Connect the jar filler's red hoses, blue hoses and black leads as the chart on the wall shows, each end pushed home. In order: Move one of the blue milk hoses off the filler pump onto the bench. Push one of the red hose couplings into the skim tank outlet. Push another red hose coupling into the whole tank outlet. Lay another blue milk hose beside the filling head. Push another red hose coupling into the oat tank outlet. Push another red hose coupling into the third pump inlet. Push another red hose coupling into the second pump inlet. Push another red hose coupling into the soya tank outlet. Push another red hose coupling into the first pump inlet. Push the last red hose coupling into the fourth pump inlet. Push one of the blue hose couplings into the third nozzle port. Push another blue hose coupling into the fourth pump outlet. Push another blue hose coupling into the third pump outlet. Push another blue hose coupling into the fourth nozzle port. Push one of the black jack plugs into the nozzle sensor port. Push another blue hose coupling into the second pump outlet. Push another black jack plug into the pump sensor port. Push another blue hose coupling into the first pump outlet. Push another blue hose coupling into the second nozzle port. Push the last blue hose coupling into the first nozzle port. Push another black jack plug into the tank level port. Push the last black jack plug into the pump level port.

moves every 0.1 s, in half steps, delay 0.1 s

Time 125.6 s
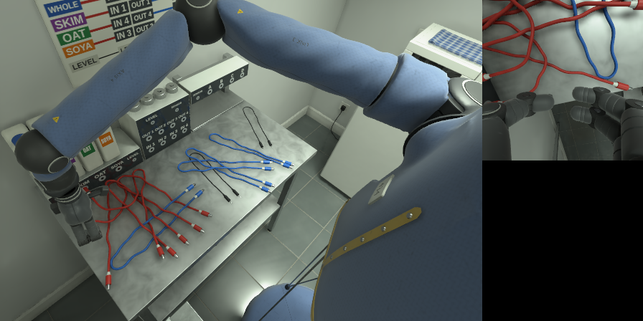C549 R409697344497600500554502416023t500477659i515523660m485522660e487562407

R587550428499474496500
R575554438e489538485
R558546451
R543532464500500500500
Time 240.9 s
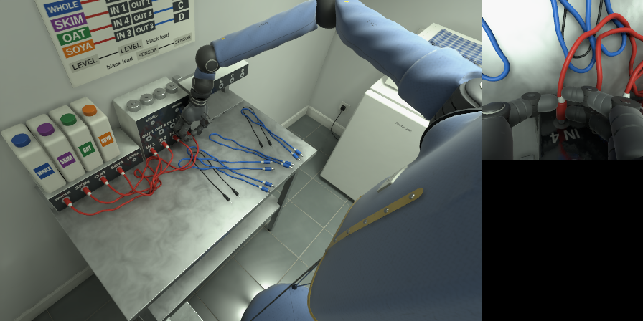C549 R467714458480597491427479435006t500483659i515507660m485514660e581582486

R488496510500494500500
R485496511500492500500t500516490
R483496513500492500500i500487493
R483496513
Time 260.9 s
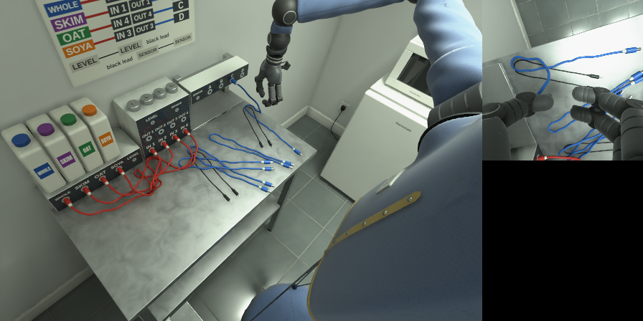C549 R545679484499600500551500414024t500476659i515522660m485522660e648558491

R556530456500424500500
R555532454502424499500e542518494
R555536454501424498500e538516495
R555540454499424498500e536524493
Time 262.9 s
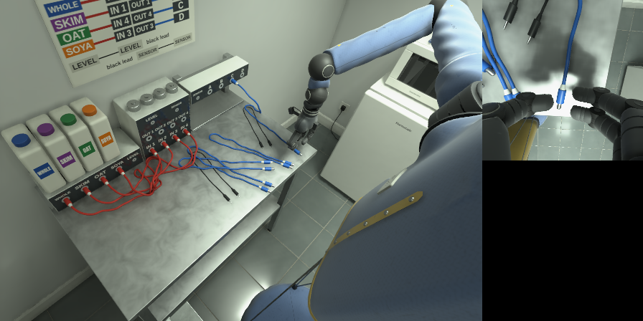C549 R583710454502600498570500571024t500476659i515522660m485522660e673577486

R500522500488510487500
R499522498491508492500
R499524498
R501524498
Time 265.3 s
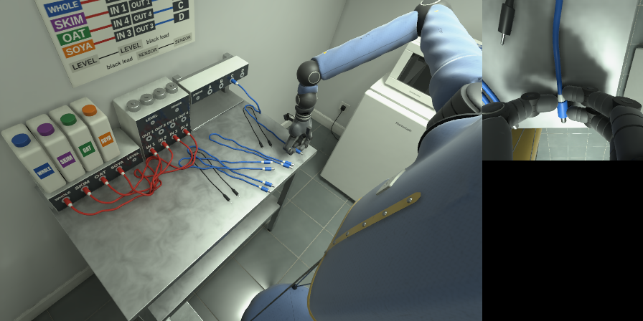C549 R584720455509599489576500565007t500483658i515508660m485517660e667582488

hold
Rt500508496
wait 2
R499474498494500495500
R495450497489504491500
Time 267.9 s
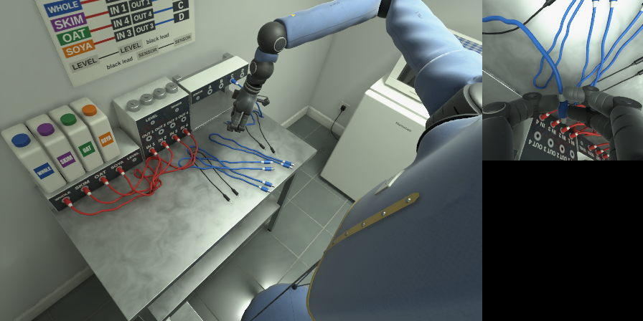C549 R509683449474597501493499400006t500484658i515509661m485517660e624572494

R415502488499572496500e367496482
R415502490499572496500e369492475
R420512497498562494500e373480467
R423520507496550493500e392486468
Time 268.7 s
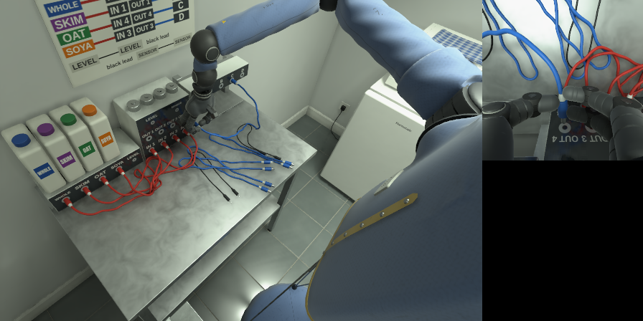C549 R476692452490599512424500435006t500484658i515509660m485517660e577569484

R485514511498500499500
R496502501
Rt500509495i500491495m500491496
Rt500508496i500492496m500492497
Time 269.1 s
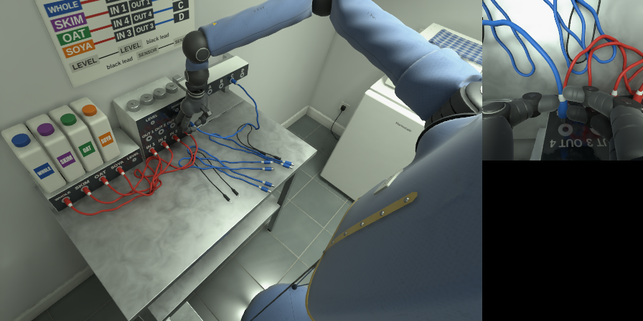C549 R473696455493599509424500435006t500484658i515509660m485517660e574572483

Rt500507497i500493497m500493497
Rt500504498i500495498m500495498
Rt500503498i500496498m500496498
R494498500498500499500
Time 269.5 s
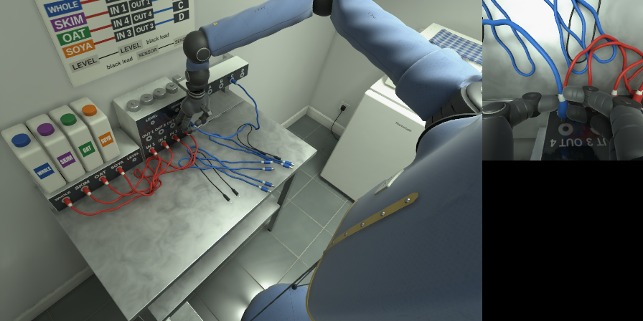C549 R473696455492599509424500435007t500484659i515509661m485517661e574572483

R482498510494500495500
R477500515494500495500
R481502512
R489502505t500504498
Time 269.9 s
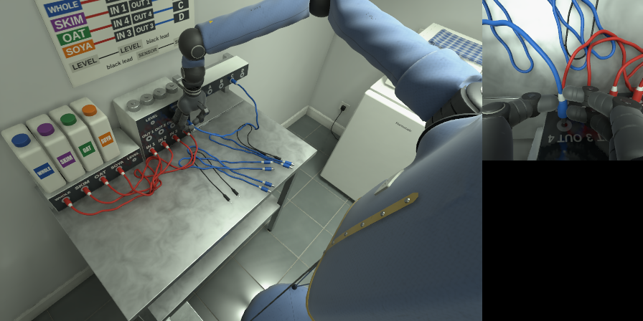C549 R470696457495600506424500435007t500483659i515509661m485517661e571573482

R495498504
R497496503
hold
R498496499t500505498
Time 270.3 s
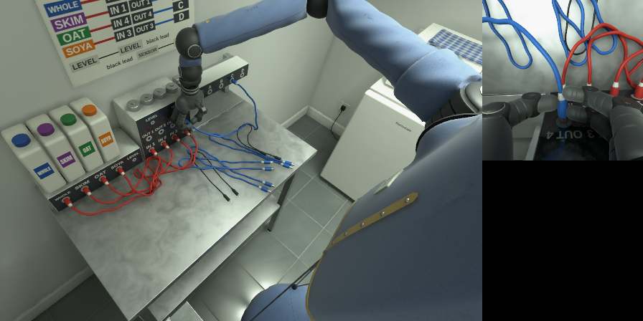C549 R468697459495600505424500435007t500483659i515509661m485516660e570573482

Ri500495497m500495498
Rt500506497
hold
R496496501500498500500t500507497i500494497m500494498
R492496507500496500500m500494497
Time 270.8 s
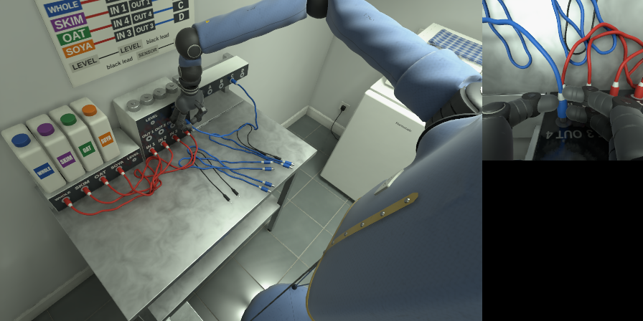C549 R468697459495600506424500435007t500483659i515509661m485516660e570573482

R486496510500494500500t500508496i500493496
R483496513502492499500m500493497
R485496513t500509495i500492495
R488496508501498502500
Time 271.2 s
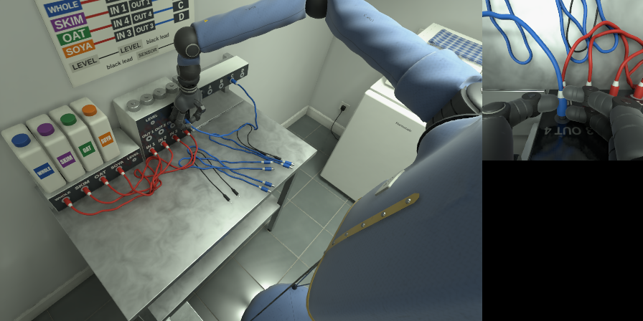C549 R466697460495600505427500432007t500483659i515509662m485515660e569573481

hold
R492496507t500510494i500491494m500493496
hold
R493496504t500510495m500493497
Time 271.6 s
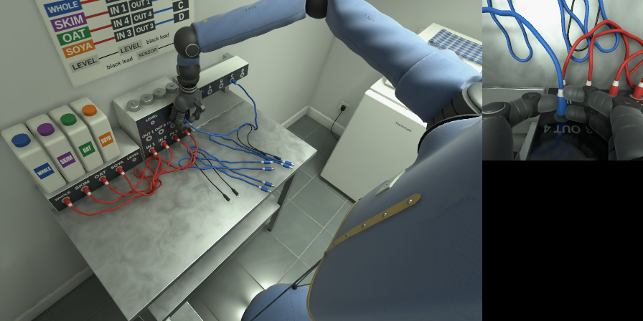C549 R466697460495600505428500431006t500483659i515509662m485515660e569573481

R498496501t500504497i500499497m500498499e498494499
R501496498t500497499i500508498m500504500e498496499
Rt500494500i500510499m500506500
Rt500494501i500512500m500507500
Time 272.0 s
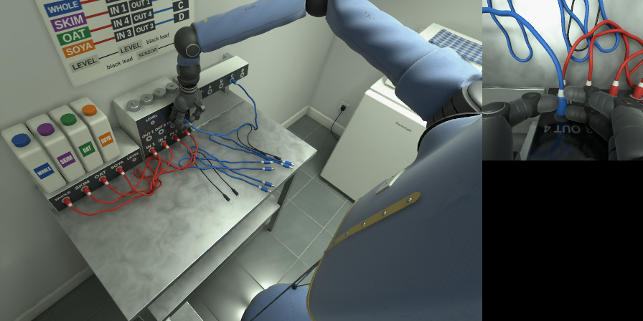C549 R466697460494600506428500431008t500483658i515511660m485515660e569572481

Rt500495501i500507501m500506501
R501496496499500498500t500498500i500503500m500505501
R504498493499498498500t500500499m500504501
R507500488499496498500t500501500
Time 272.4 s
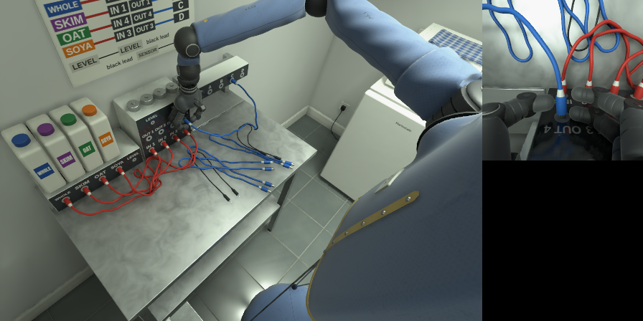C549 R466697460495600505428500431022t500477659i515521660m485521660e569572481

R509502487498496499500m500500501
R507500489498496499500m500498500
hold
hold
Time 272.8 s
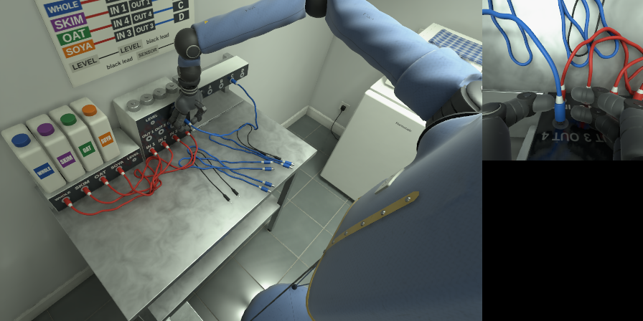C549 R468698459496600504430500429022t500477659i515521660m485523661e569573481

R501498498t500503500i500497500m500496500
Rt500505500i500495500m500495500
Rm500495500
Rt500498500i500495500m500495500
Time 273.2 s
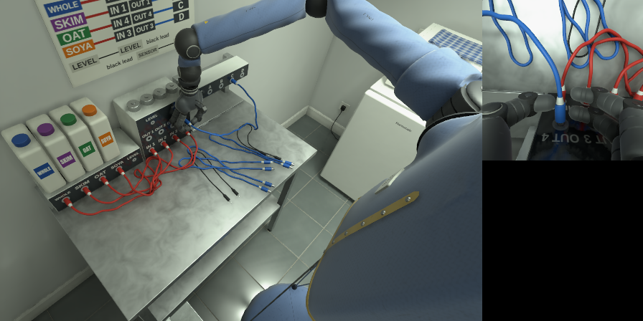C549 R468698459496600503430500428017t500480659i515519660m485519660e569573481

Ri500495500m500495500
Ri500495500m500495500
Ri500495500m500500499
Ri500495500
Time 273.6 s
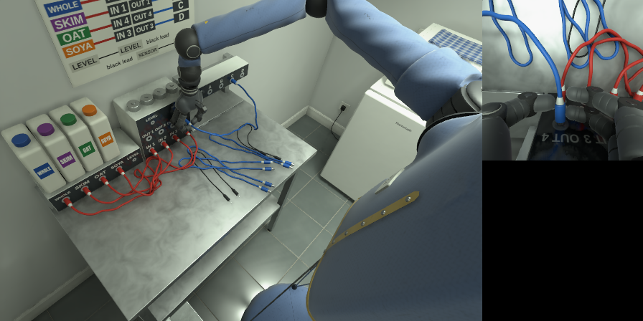C549 R468698458496600503430500428013t500478659i515513660m485514661e569573481

Ri500495500
Rt500504499i500499499m500497499
Rt500510496i500496497m500492497
Rt500515493i500493495m500488495
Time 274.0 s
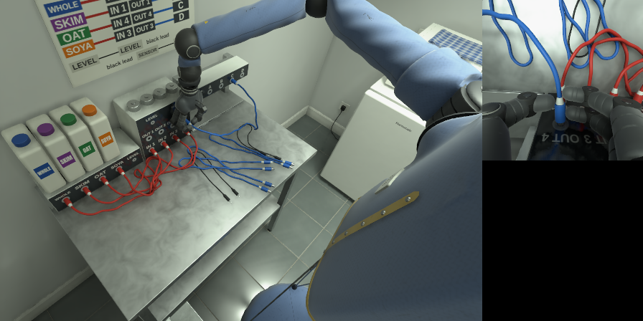C549 R468698459496600503430500428011t500478659i515508660m485515660e569573481

hold
Rt500512494i500492496m500488495
Rt500512494
R498492499i500492496
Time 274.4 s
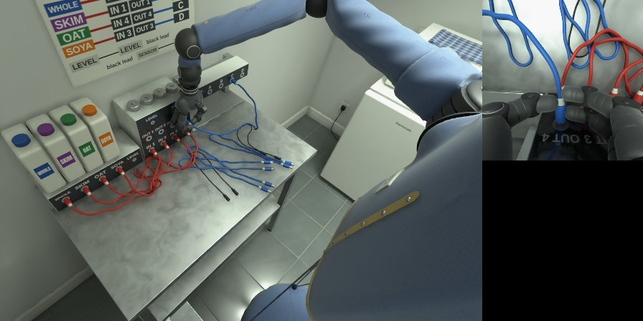C549 R468698459496600503430500428006t500482658i515507659m485514660e569573481

R496488499m500487495
R492490502t500513493i500491495m500486494
R490494507t500514492i500491495m500485493
R486496510t500515492
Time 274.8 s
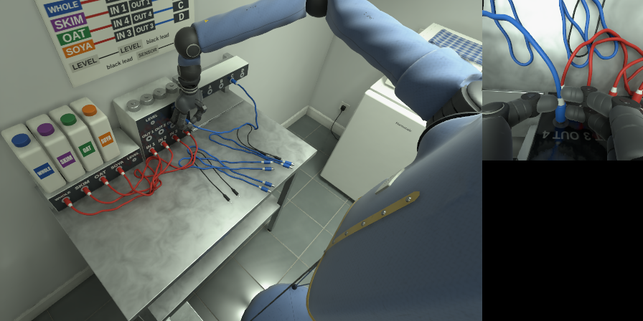C549 R468697459496600503430500428005t500482658i515506659m485514661e569572481

R483496512i500491495m500485492
hold
hold
R492494507
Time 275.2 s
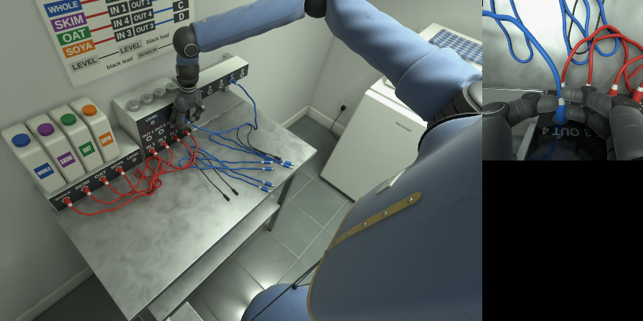C549 R466697460496600503430500428005t500483658i515506659m485514661e568573481

hold
Ri500490494
R494494502t500510494i500495496m500489494
R499494498t500501499i500506500m500499497
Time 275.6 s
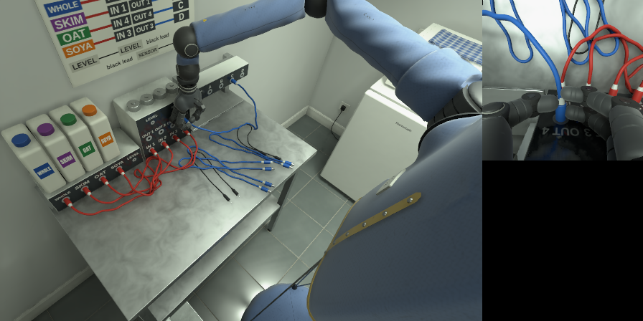C549 R466697460496600504430500428005t500483658i515507659m485514661e568573481

R499496498t500495500i500514500m500507498
R499496498t500493501i500515501m500508499
Rt500493501i500512501m500508499
Ri500505501m500504500
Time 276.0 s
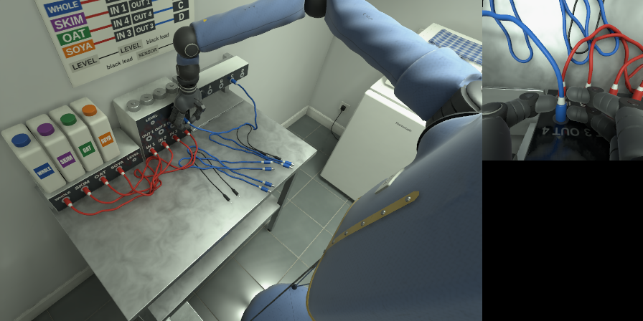C549 R466697460496600504430500428016t500479658i515517659m485519660e569573481

Rt500499500
R501494498t500501500
R506478492
R514458485
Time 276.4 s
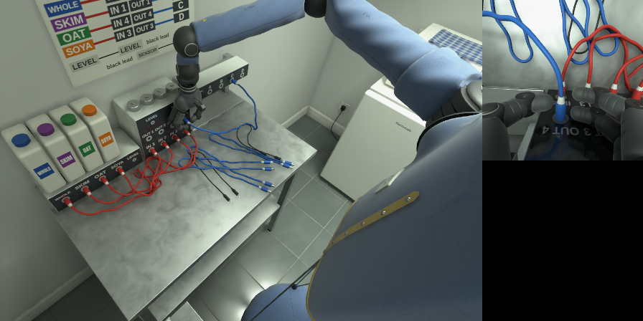C549 R466697460496600503430500428025t500476659i515523660m485523660e569572481

R537452470500490500500e526472509
R560458457499478498500e538472514
R572472461499456498500e551476518
R576488475499434498500
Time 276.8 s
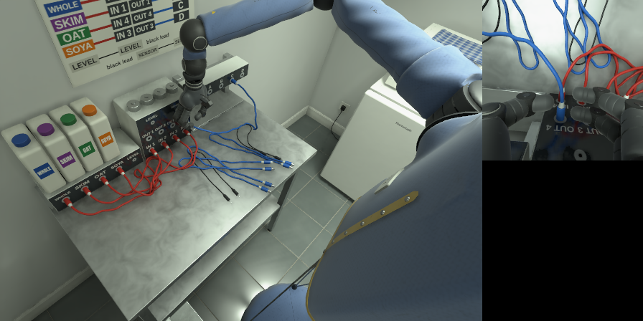C549 R474688454496600503436500423024t500476659i515522660m485523660e575566483

R578498481501422498500
R576500481501422498500
R576500481499420496500e555492515
R574496482499422496500e554488513
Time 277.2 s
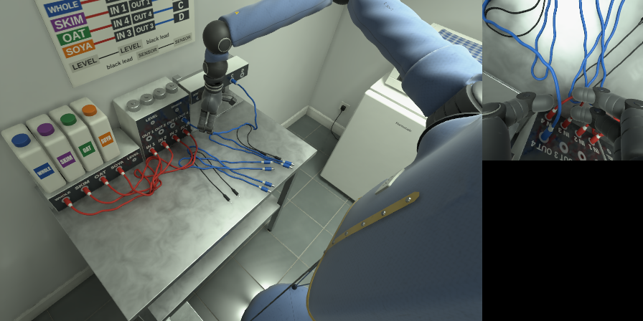C549 R491687450495600501486501401024t500476659i515522660m485523660e588563488

R576498481501424498500e553490511
R577500479501422498500e555490510
R574500482499422498500e555492508
R574504482501422498500
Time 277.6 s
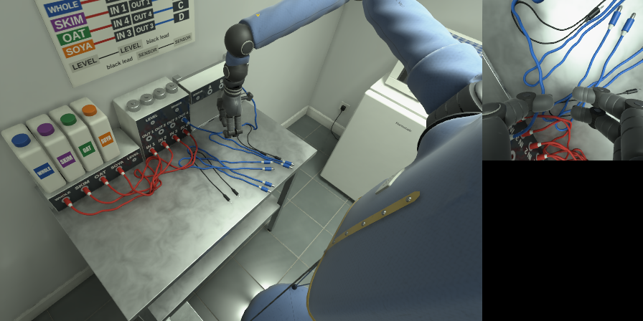C549 R507687446496600499544501410024t500476659i515522660m485523660e601560490

R574508482501422498500
R574512482501422498500
R576518481501422498500e548506506
R574520482501424498500e545506505
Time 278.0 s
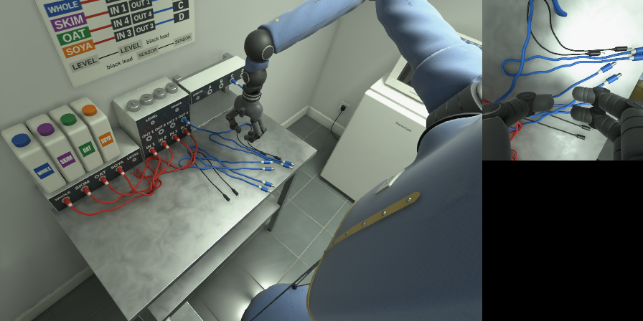C549 R524689442498600498588501452024t500476659i515522660m485523660e612560492

R574524482502424499500e549512504
R573528480502422499500e552518505
R576532481502422499500e547522503
R576536481502422499500
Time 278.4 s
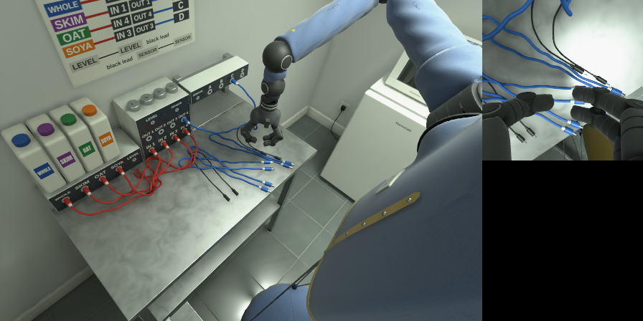C549 R540695439500600498600501509024t500476659i515522660m485523660e622562493

R574536482502422499500
R574536482502422499500
R568532482502428501500e569546500
R560528484502438501500e568548498
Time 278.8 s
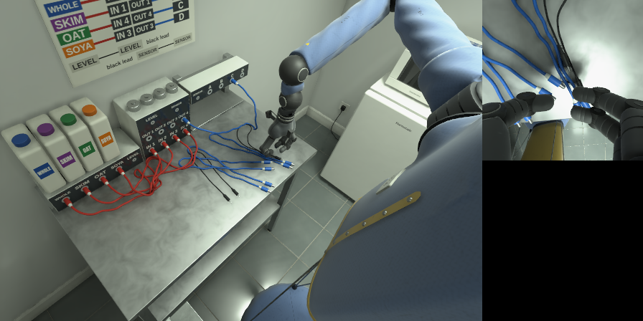C549 R557703435500600499577500564024t500476659i515522660m485523660e633568493

R547520488502454499500e560544497
R529512493502470499500e547540496
R515506493500484500500e531524499
Re520510498
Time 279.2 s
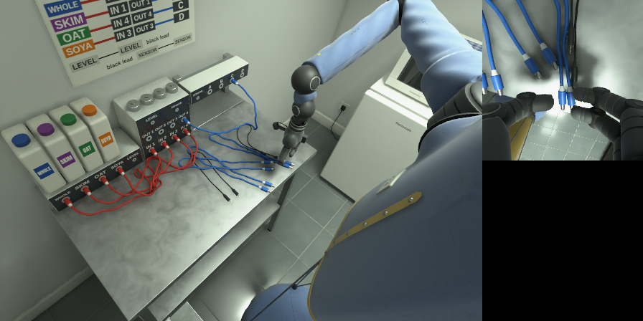C549 R567709433500600500548500588024t500476659i515522660m485523660e644577493

hold
hold
hold
hold
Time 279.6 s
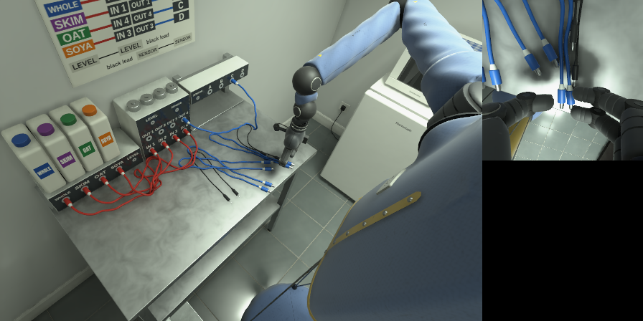C549 R568709433500600500546500589024t500476659i515522660m485523660e645578493

hold
hold
hold
hold
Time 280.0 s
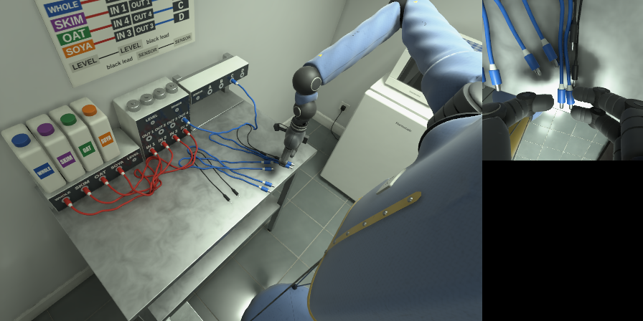C549 R568709433500600500546500589024t500476659i515522660m485523660e645578493

hold
hold
hold
R498506494510496491500e448510507
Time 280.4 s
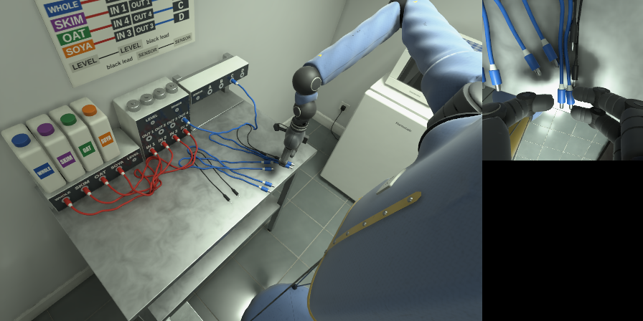C549 R568709433500600500546500589024t500476659i515522660m485523660e645578493

R497514489519494482500
R492516486523492478500
R492514488523492480500e363528496
R497518490522492483500e386546491
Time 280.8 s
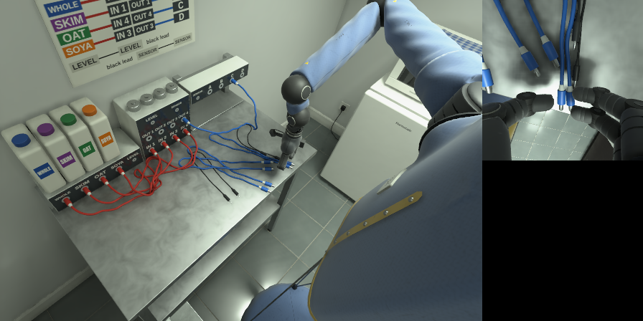C549 R568712432510599511542486590024t500477659i515522660m485523660e623580494

R500530494e430530490
R498534492503502497500
R493522483496510501500
R485506471487516506500
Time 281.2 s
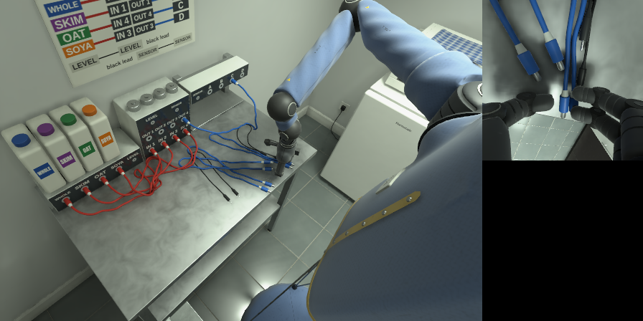C549 R567718431517596520538475589024t500477659i515522660m485523660e606586492

R484500467480520510500
R484500469477520513500
R486504475477518515500
R488506483479514515500
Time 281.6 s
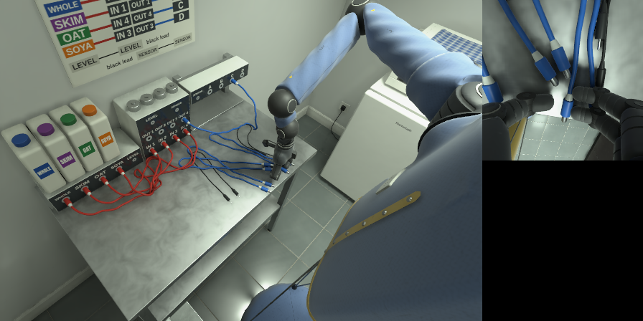C549 R563720424513599506551488585024t500477659i515522660m485523660e615588493

hold
R498498494495502504500m500499500
hold
hold
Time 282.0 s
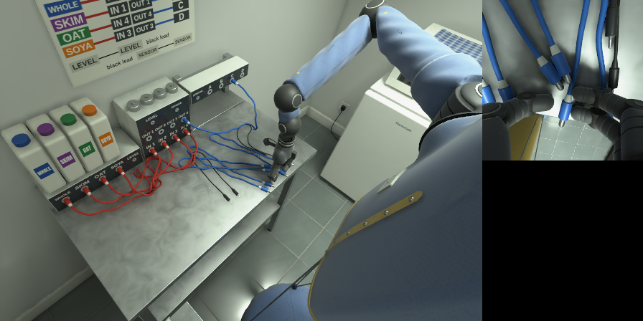C549 R562721422507600496557500582023t500477659i515522660m485523660e626590493

hold
hold
hold
hold
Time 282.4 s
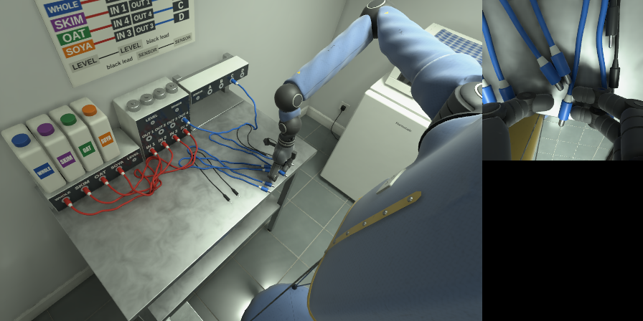C549 R562721422506600495557500582023t500477659i515522660m485522660e627590493

hold
hold
R501498502496506493500
R501498504490514486500
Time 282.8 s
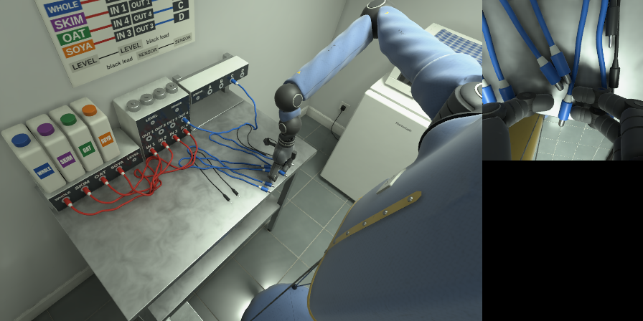C549 R562721422506600495557500582023t500477659i515522660m485522660e627590493

R501500504489516485500i500501502
R501502502490514486500t500503500i500498502m500497501
R502502501493510492500t500502499i500500501m500498500
R504504501t500505497i500498500m500496498
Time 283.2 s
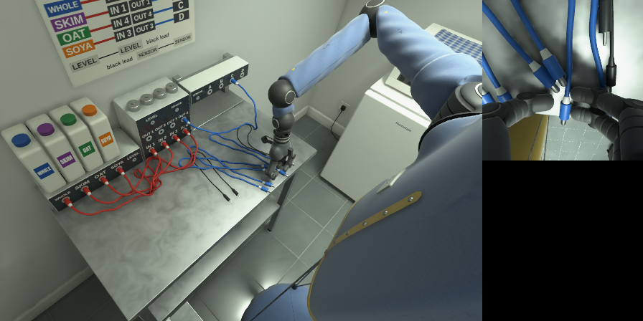C549 R562720423515598487566500575021t500477659i515519658m485522660e625589493

Rt500508496i500496499m500493497
Rt500510495i500495499m500491496
Rt500508496i500495499
Rt500507498i500495500m500494498
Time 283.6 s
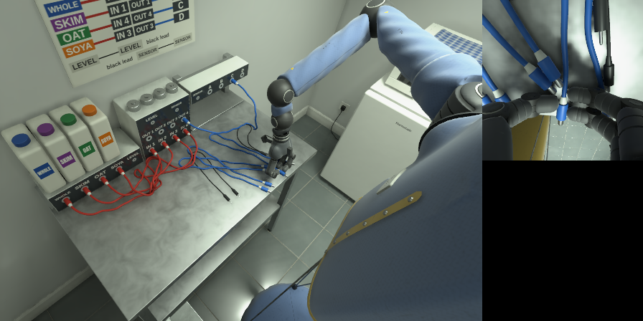C549 R562721424516598486567500574009t500484655i515515657m485516658e626589493

Rt500507497i500495500m500493498
Rt500508497
Rt500508496i500494499m500492497
Rt500509496m500491497
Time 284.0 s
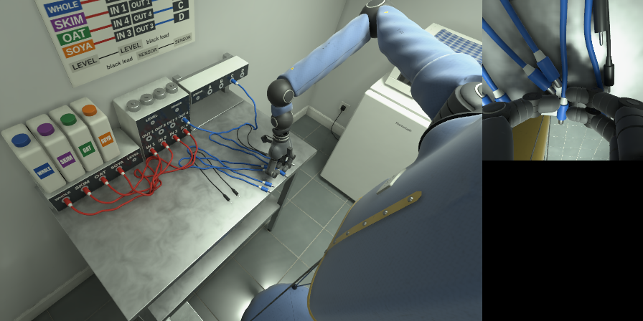C549 R562721423516598486567500574007t500485656i515513657m485516659e626589493

hold
Ri500494499
hold
hold
